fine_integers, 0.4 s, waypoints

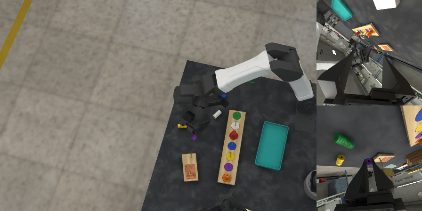R 437 -118 46, 17 58 -80, -82 53 21, 15. L 301 141 119, 16 -85 -50, 79 42 -45, 75. Camera 342 571 1801, 13 -40 -91, -98 -17 -7
43683,-11798,4553,-11768,23454,6419,1455,30141,14109,11930,9356,21228,-11008,7500

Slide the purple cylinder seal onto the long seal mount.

40936,-9877,6364,-7984,27461,6946,455,30117,14098,11905,9363,21242,-11019,7500
